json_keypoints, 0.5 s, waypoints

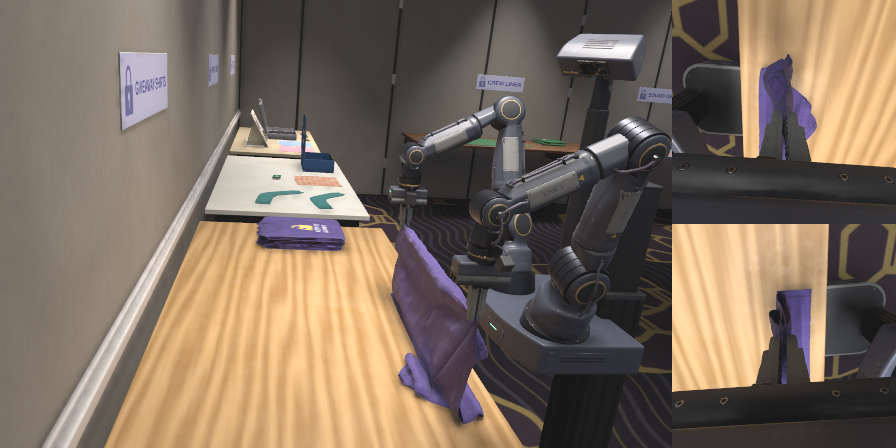R 351 -300 243, 0 0 -100, -100 0 0, 5. L 353 326 242, 0 0 -100, 100 -1 0, 3. Base. Camera 791 1324 718, -13 -95 -28, -99 11 8
{"right": {"points": [350.9, -300.6, 362.9, 363.5, -300.4, 242.9, 338.6, -300.4, 242.9]}, "left": {"points": [352.7, 325.8, 361.7, 364.5, 325.7, 241.8, 341.3, 325.9, 241.7]}, "base": [0.0, 0.0, 0.000]}

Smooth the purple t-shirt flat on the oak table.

{"right": {"points": [334.1, -301.0, 378.0, 347.2, -300.9, 257.9, 320.3, -300.9, 258.0]}, "left": {"points": [336.2, 326.6, 376.6, 345.9, 326.6, 256.6, 325.9, 326.7, 256.6]}, "base": [0.1, 0.0, 0.000]}
